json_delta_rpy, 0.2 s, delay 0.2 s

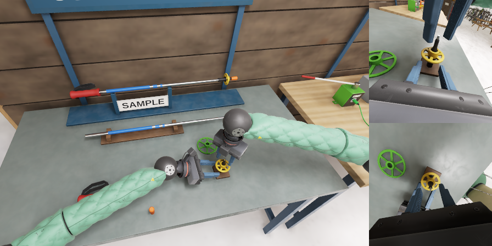R 655 133 107, 0 0 -100, -60 -80 0, 42. L 648 165 38, 24 -91 -34, -97 -26 0, 43. Base. Camera 217 292 783, 67 0 -74, 5 -100 3

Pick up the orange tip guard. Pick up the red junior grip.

{"right": {"position": {"x": -29.9, "y": 32.3, "z": 3.4}, "rotation": {"roll": -0.1, "pitch": -4.4, "yaw": 9.4}}, "left": {"position": {"x": -11.2, "y": 34.8, "z": 27.4}, "rotation": {"roll": 2.4, "pitch": 0.7, "yaw": 0.1}}}
